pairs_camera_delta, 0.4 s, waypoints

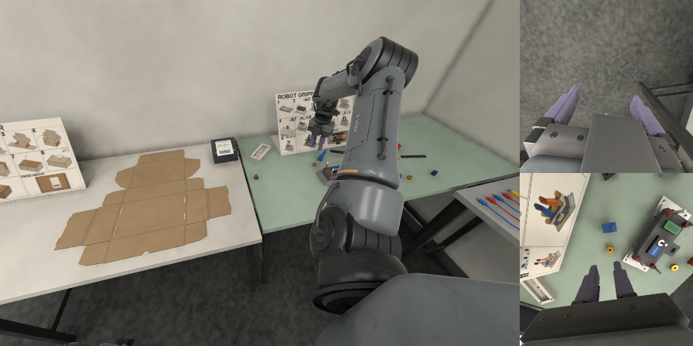R 256 -124 889, 0 72 69, 78 43 -45, 28. L -321 484 467, 0 72 69, 10 -69 72, 94. Base. Head -84 44. Camera 1447, 0 -72 -69

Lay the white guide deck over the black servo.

R: position x=-63 y=-2 z=+23 rotation rx=-0.1 ry=-36.0 rz=-34.5 | L: position x=+0 y=+0 z=+0
